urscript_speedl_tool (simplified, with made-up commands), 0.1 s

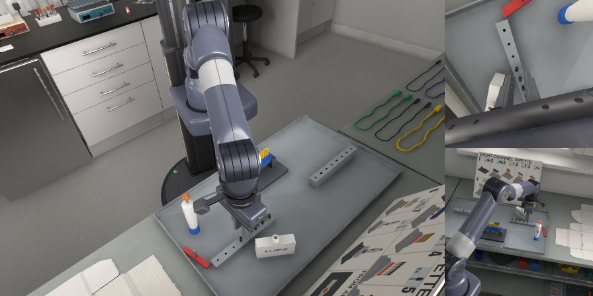R -2 605 377, 0 100 1, -63 -1 78, 20. Base. Camera 669, -5 68 73, 100 8 0

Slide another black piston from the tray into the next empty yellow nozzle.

speedl(in_tool([0.003, -0.001, 0.030, 0.00, 0.00, 0.00]), a=5)
rq_move(209)
set_base([0.000, 0.000, 0.00])
